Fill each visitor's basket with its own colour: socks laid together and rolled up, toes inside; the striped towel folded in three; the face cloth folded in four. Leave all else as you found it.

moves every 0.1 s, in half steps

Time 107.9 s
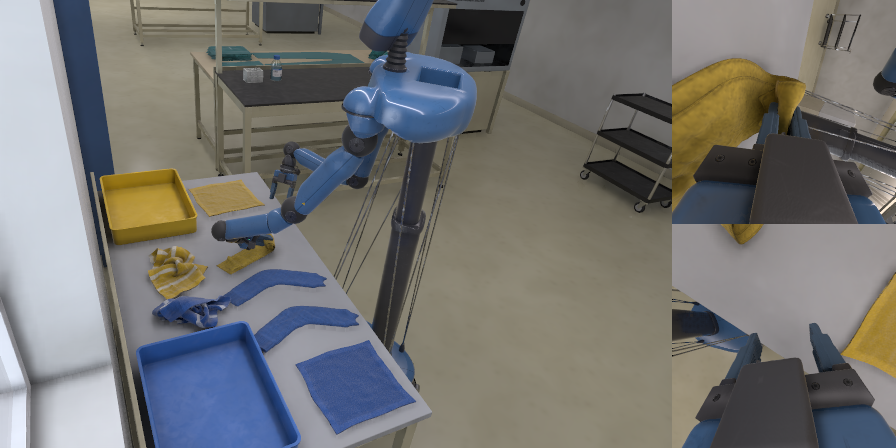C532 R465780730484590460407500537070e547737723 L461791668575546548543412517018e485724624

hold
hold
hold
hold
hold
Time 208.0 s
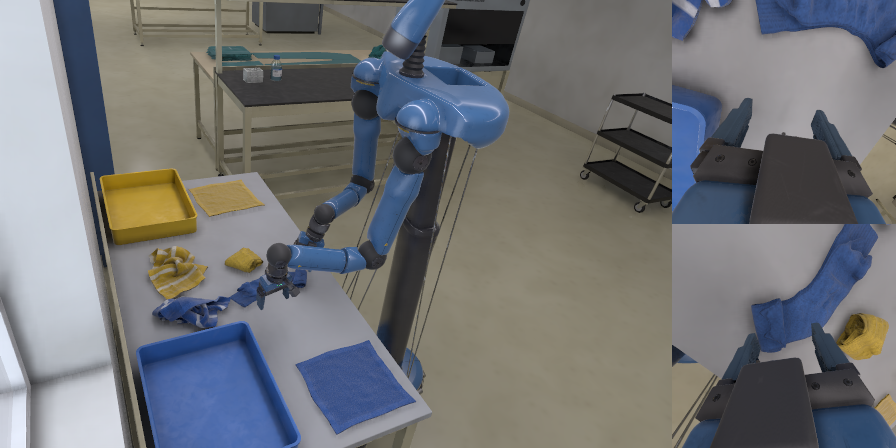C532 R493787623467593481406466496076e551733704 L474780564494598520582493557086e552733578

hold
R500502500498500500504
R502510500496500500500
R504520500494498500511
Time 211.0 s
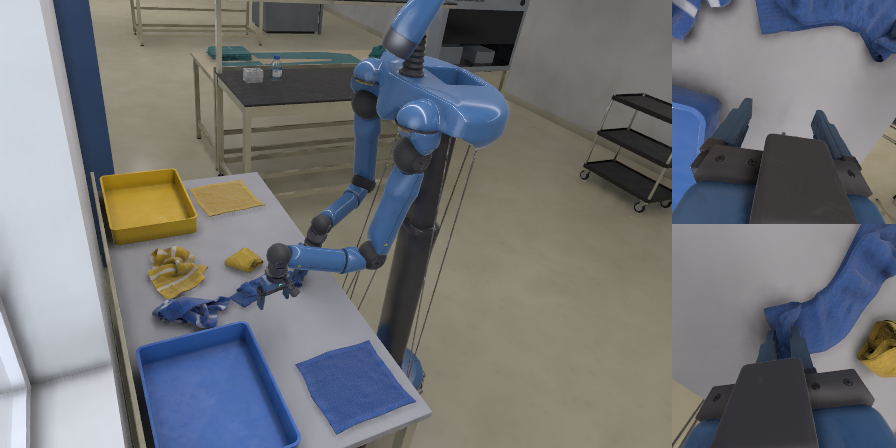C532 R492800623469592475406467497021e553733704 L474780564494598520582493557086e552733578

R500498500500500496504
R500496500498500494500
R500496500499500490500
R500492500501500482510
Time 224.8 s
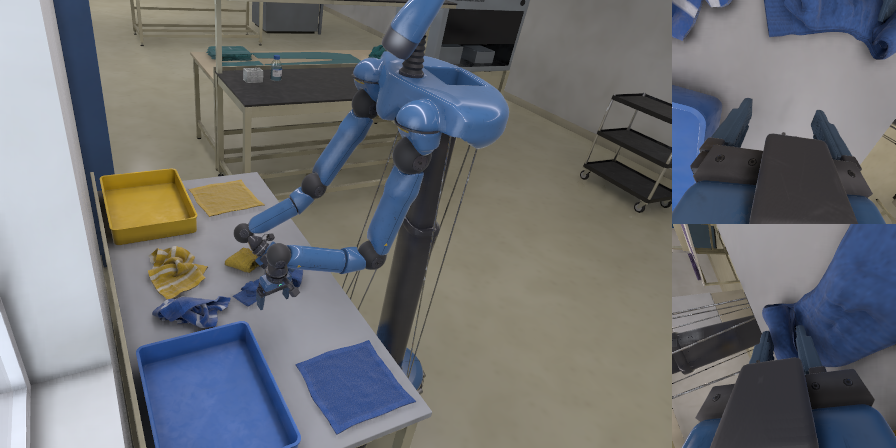C532 R485796623578559478440580498035e502722667 L474780564494598520582493557086e552733578

R476494498499500514500
R472492500499500516500
R472492500499500518506
R478490498501500520500
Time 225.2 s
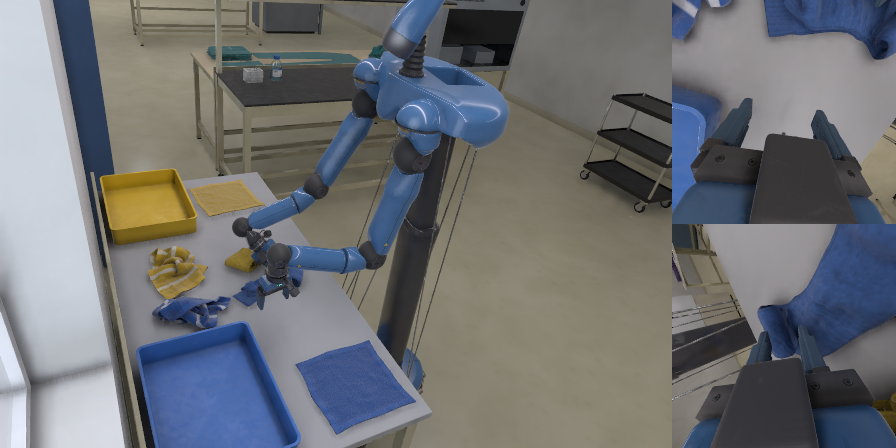C532 R479794623570567478430572497041e504724669 L474780564494598520582493557086e552733578

R486488499500500522507
R492486499498500524500
R496482500498500528507
R498480500500500530500
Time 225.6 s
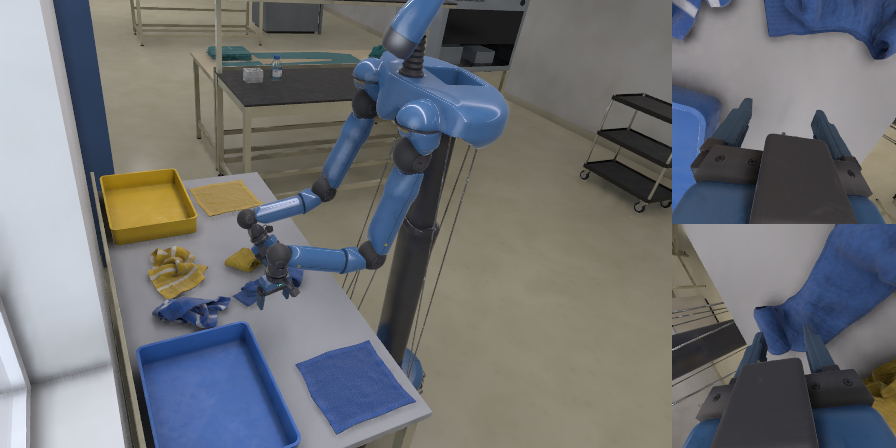C532 R477791622556579477418557497055e513729673 L474780564494598520582493557086e552733578

R498480502500500530506
R496482500500500528500
R496486500500500528504
R500490500500500530500
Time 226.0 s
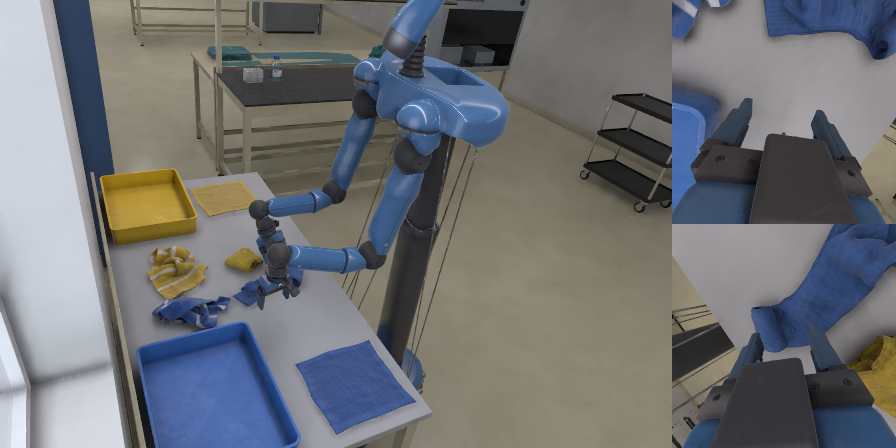C532 R476787623537590478407537497065e523732677 L474780564494598520582493557086e552733578

R504492500500500530504
R508492501502498528500
R512492501502498530504
R514494499502500530500
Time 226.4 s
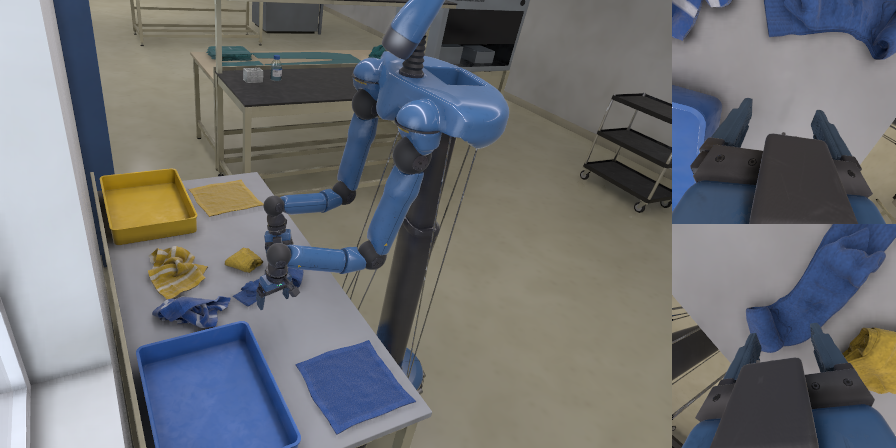C532 R477785623515596479401515497073e533734682 L474780564494598520582493557086e552733578

R516494499500500528500
R514496501500500522500
R510498501501500516500
hold
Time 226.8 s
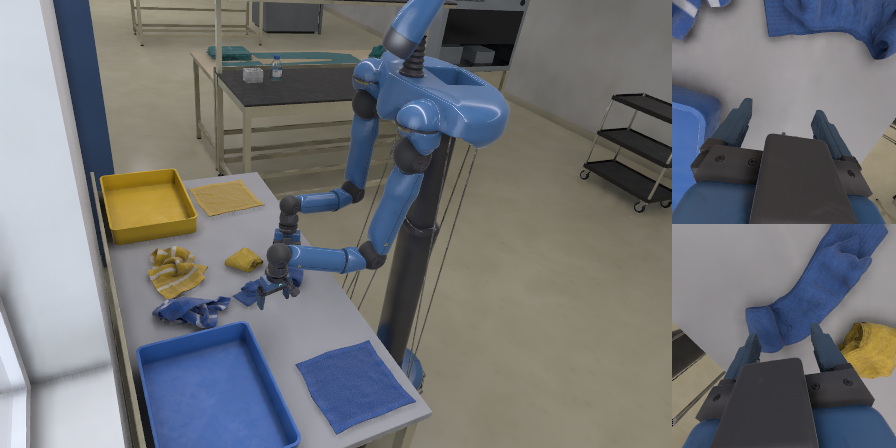C532 R480784623498598479400498497073e541735687 L474780564494598520582493557086e552733578

R502500500500500504503
hold
hold
R500500500
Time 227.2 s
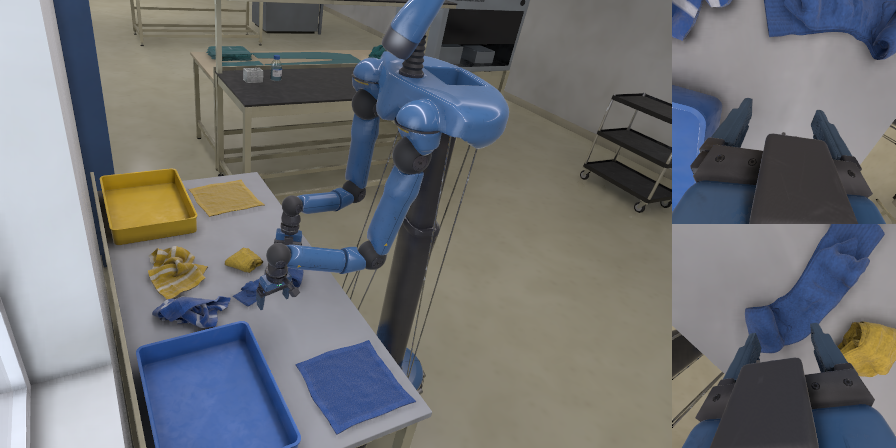C532 R480784623496598479400496497076e542735688 L474780564494598520582493557086e552733578

hold
hold
R497494514502506498500
R492488529504512496496
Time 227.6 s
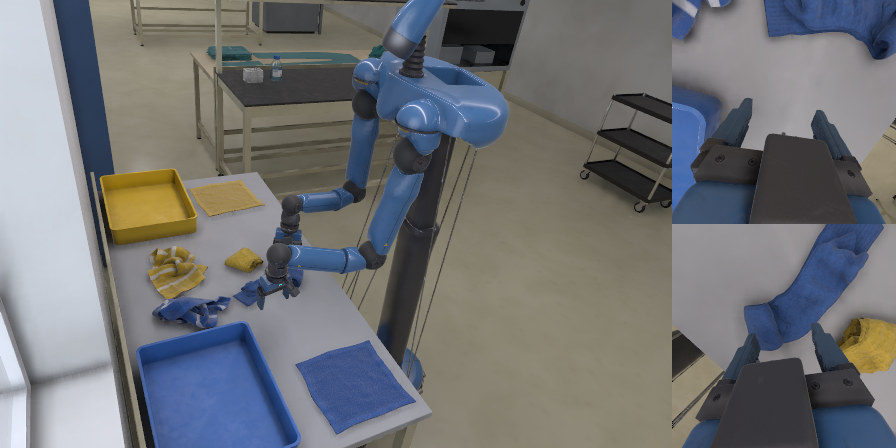C532 R480784625497598480400497500076e542735688 L474780564494598520582493557086e552733578

R485482547506520496500
R482478561508526497493
R481476567508528497500
R479476567508526497500
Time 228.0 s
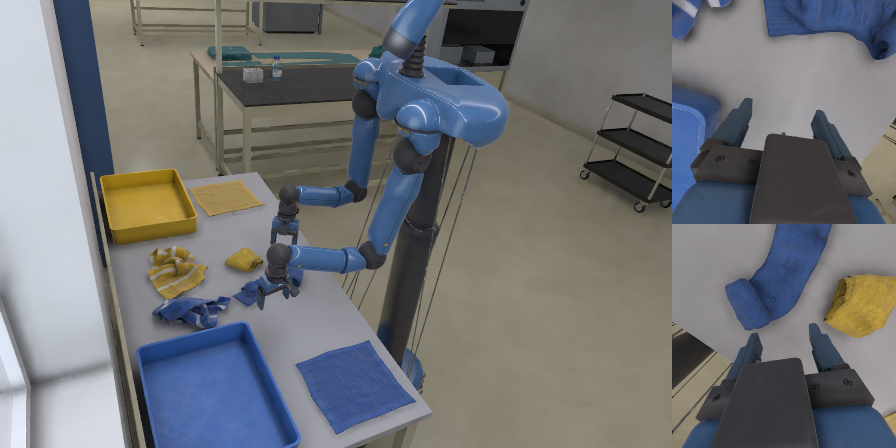C532 R476779638496599486402499519069e544735689 L474780564494598520582493557086e552733578

R479476567508528497500
R479476565510528497495
R479474565510528495500
R479474565508528495500
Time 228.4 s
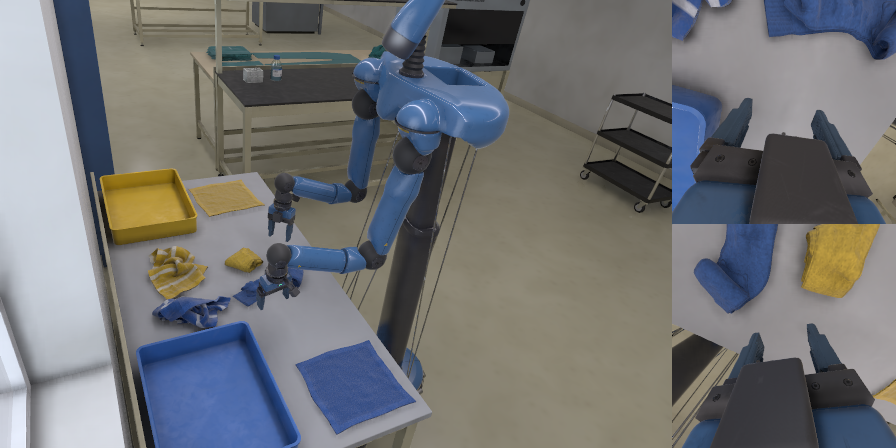C532 R471773652498600493408501539064e543735689 L474780564494598520582493557086e552733578

R481476565508528497500
R483476563510526497496
R486480551508520497500
R489486537506514498500
